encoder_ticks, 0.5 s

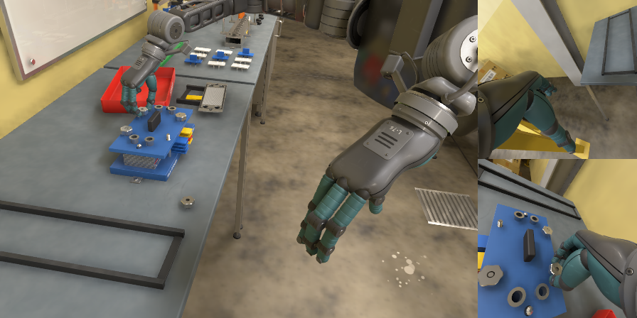R joints 91 86 -99 106 84 -46 7, 525 -436 88, 0 1 -100, 96 26 0, 22, tips 14 29 124, 24 65 125, 6 66 125, -10 42 56. L joints 59 56 -39 126 57 -98 51, 496 234 229, 0 0 -100, -100 0 0, 96, tips 15 12 123, 21 -106 124, 4 -106 125, -12 -107 122. Torso joints 261. Base. Camera 792 433 533, -46 -69 -56, -85 53 5
3088,3030,917,3258,3004,1529,2127,22,14,29,124,24,65,125,6,66,125,-10,42,56,2718,2688,1601,3480,2701,932,2632,96,15,12,123,21,-106,124,4,-106,125,-12,-107,122,261,0,0,2048

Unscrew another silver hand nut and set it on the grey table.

3111,2925,890,3027,3465,1346,1335,7,16,47,118,22,55,122,6,56,122,-10,42,56,2717,2686,1603,3480,2699,930,2631,96,15,12,123,21,-106,124,4,-106,125,-12,-107,122,261,0,0,2048
